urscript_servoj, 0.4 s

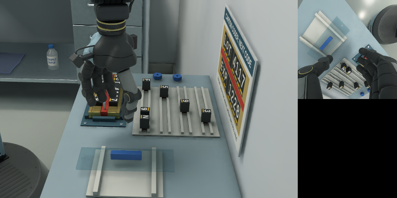R joints -41 64 -58 93 -119 -62 -26, 771 70 119, -3 1 -100, -99 16 4, 74, tips 0 -56 176, 30 42 178, 0 41 178, -30 41 178. Torso joints 628. Base. Camera 1296 -446 572, -54 66 -52, 77 64 2
servoj([-0.7239, 1.1107, -1.0074, 1.6245, -2.0850, -1.0802, -0.4581])
rq_move(130)
set_thumb([0.000, -0.056, 0.176])
set_index([0.030, 0.042, 0.178])
set_middle([0.000, 0.041, 0.178])
set_ring([-0.030, 0.041, 0.178])
set_torso([0.628])
set_base([0.000, 0.000, 0.0000])

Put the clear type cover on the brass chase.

servoj([-0.6681, 1.1694, -1.0381, 1.5197, -2.0573, -1.1519, -0.1741])
rq_move(185)
set_thumb([0.000, -0.039, 0.176])
set_index([0.030, 0.024, 0.178])
set_middle([0.000, 0.023, 0.179])
set_ring([-0.030, 0.024, 0.178])
set_base([0.000, 0.000, 0.0002])
